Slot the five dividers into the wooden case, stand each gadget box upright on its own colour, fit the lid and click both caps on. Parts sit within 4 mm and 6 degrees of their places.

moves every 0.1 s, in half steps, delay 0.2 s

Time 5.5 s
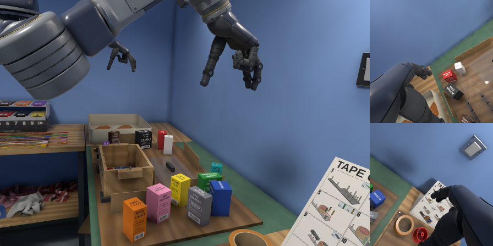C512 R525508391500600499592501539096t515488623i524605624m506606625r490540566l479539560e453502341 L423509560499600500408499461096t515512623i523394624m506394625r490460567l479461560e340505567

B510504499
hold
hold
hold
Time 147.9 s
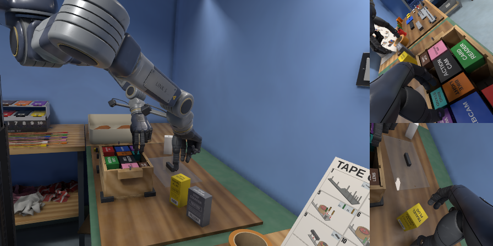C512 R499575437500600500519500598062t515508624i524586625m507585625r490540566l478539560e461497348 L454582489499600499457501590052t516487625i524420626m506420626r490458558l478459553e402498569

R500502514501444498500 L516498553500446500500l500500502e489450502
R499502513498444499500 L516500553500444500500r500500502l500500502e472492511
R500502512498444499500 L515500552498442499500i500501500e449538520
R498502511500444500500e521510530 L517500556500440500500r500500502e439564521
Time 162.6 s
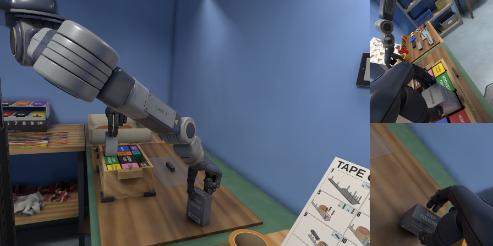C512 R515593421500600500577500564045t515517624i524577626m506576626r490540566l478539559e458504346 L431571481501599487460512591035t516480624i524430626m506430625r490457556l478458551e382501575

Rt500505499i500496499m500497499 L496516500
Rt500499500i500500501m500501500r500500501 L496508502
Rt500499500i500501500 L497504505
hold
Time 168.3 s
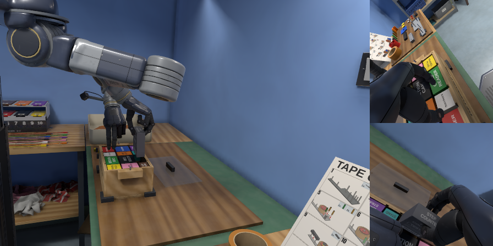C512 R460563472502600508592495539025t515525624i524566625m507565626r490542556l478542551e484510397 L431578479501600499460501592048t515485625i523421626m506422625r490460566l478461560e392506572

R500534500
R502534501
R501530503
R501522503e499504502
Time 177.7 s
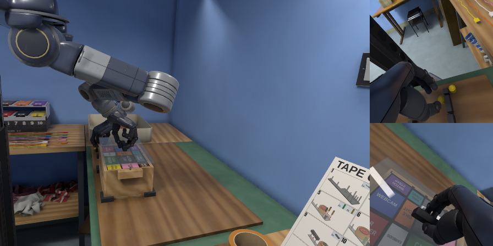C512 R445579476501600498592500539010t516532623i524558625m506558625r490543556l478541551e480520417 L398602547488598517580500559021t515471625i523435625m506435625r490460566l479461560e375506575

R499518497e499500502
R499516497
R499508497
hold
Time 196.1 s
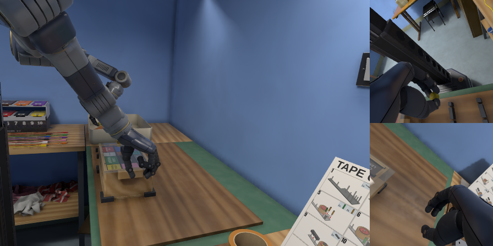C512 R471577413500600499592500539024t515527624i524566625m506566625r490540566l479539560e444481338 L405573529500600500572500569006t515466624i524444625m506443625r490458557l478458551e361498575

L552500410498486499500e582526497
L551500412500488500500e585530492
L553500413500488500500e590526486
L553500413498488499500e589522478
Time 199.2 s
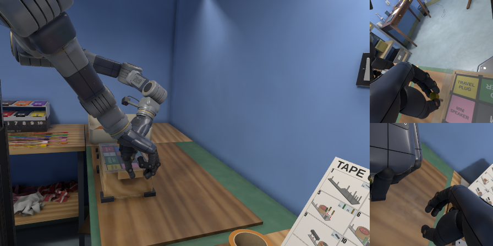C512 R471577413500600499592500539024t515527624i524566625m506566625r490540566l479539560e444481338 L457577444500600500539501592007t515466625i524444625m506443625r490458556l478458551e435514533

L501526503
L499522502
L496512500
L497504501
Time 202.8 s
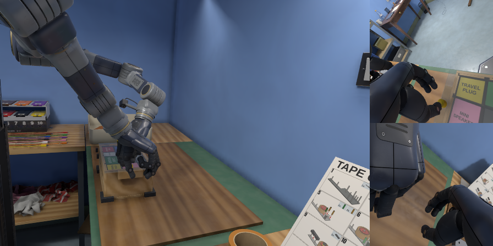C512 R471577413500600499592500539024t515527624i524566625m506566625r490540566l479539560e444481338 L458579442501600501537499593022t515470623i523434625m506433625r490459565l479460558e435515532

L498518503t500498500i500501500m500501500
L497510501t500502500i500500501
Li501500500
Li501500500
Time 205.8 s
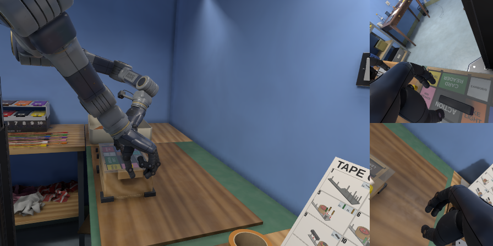C512 R471577413500600499592500539024t515527624i524566625m506566625r490540566l479539560e444481338 L444575476500600499537501593054t515488624i524418625m506418625r490459565l478460558e415512559

L460500598e416492546
L459502599l500501501e413490540
L458500596e413488533
L456500595e416486525
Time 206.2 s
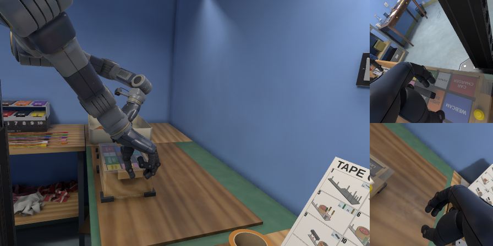C512 R471577413500600499592500539024t515527624i524566625m506566625r490540566l479539560e444481337 L437575496500600499537501593055t515488624i524418625m506418625r490459566l478460559e395510570

L458500596l501500500e416482520
L459500595e420484514
L460502593e429486507
L462504590e437488503
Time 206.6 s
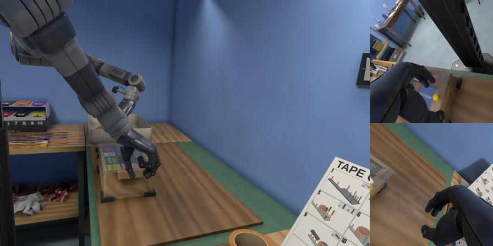C512 R471577413500600499592500539024t515527624i524566625m506566625r490540566l479539560e444481338 L427575517500600499537501593055t515488624i524418625m506418625r490459566l479461559e375507575

L470506571e455492500
L479510548e475498498
L489506524e491498499
hold
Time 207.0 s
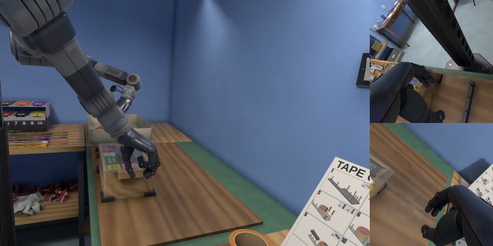C512 R471577414500600499592500539024t515527624i524566625m506566625r490540566l479539560e444481338 L421576533500600499537501593055t515488624i524418625m506418625r490459566l479461559e364506575

hold
hold
hold
hold
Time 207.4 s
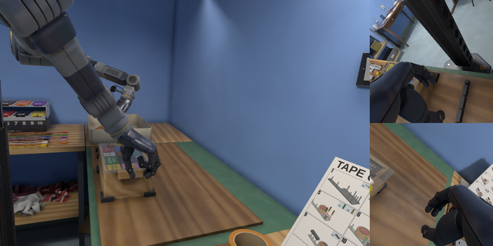C512 R471577413500600499592500539024t515527624i524566625m506566625r490540566l479539560e444481338 L421577534500600499537501593055t515488624i524418625m506418625r490459566l479461559e364505575

L498500499
R498500499 L499500497
hold
hold
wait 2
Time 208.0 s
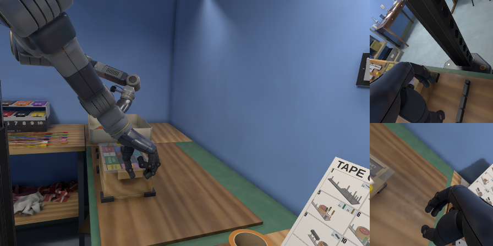C512 R471577413500600499592500539024t515527624i524566625m506566625r490540566l479539560e444481338 L421577534500600499537501593055t515488624i524418625m506418625r490459566l479461559e364505575

hold
hold
hold
hold
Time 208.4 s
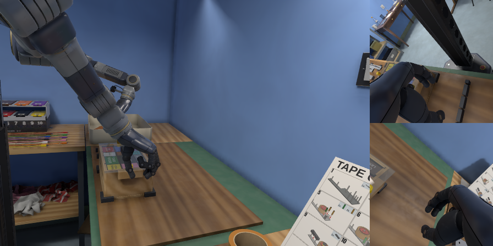C512 R471577413500600499592500539024t515527624i524566625m506566625r490540566l479539560e444482338 L421577534500600499537501593055t515488624i524418625m506418625r490459566l479461559e364505575

hold
hold
hold
hold
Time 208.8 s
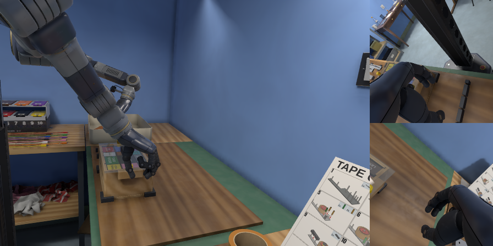C512 R471577413500600499592500539024t515527624i524566625m506566625r490540566l479539560e444482338 L421577534500600499537501593055t515488624i524418625m506418625r490459566l479461559e364505575

done
